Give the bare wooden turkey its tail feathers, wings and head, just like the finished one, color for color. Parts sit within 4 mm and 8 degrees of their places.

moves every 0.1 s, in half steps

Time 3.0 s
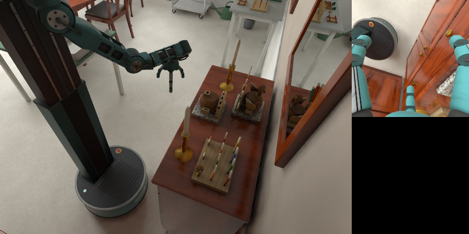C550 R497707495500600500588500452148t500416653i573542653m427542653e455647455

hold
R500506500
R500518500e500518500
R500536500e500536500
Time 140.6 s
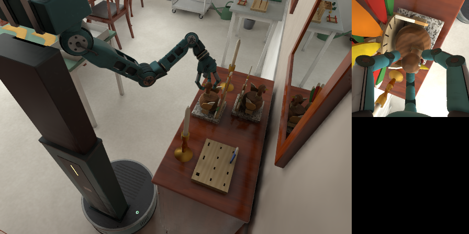C550 R546685461522597490425524562048t500468652i530517652m473516652e468663451

Ri501501500
hold
R499496502t500496500i502501500m497502500
R497486501t500490500i507504500m492504500
R495474502t500488500i510506500m490506500
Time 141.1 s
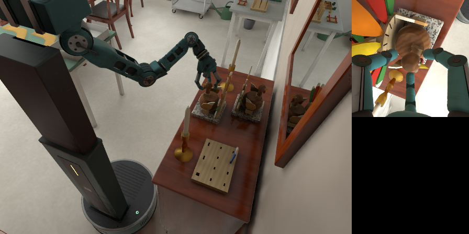C550 R546684461522597490425524562058t500462652i532519652m468519652e468663451

R491458504
R485444508504502497500
R478422513513510488500
R468408520522518482500
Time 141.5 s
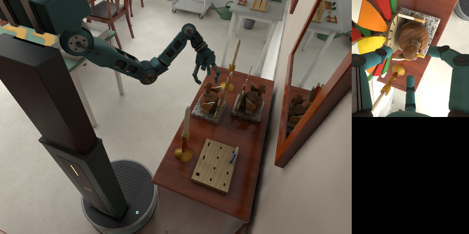C550 R543673463526596493428524565076t500454652i540523652m460523652e469661453

R461406525535528475500
R459416528544532471500
R468436524539528475500
R478458518529520483500
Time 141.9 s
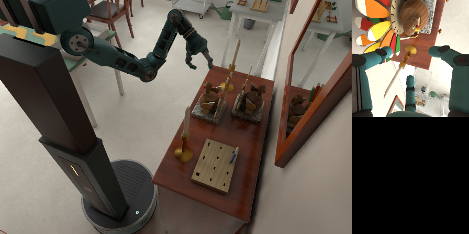C550 R536655469544589511446516583076t500454652i540523652m460523652e468660456

R491480509515510492500
hold
hold
hold
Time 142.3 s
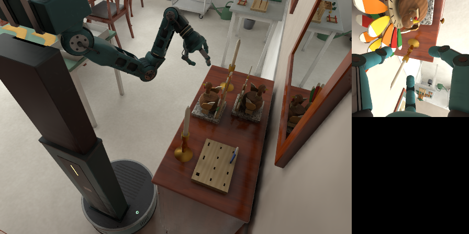C550 R535653470548587515450512586076t500454652i540523652m460523652e468660457

R498498499
hold
hold
hold
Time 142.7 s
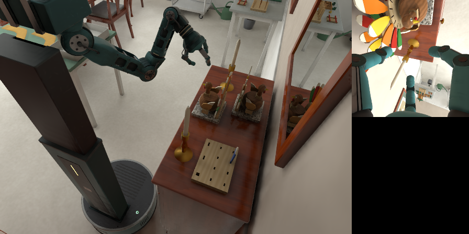C550 R535652470548587515450512586076t500454652i540523652m460523652e468660457

hold
hold
hold
R500500500
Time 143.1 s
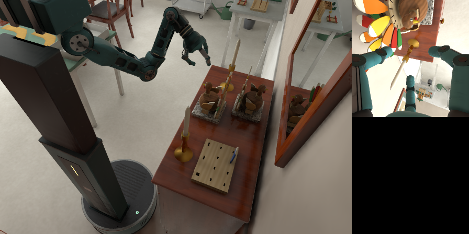C550 R535652470548587515450512586076t500454652i540523652m460523652e468660457

hold
hold
hold
hold
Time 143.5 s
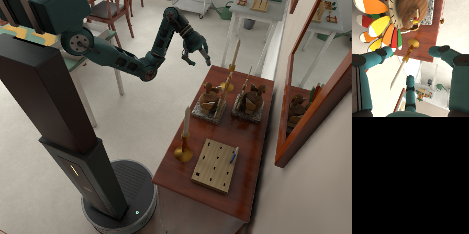C550 R535652470548587515450512586076t500454652i540523652m460523652e468660457

done
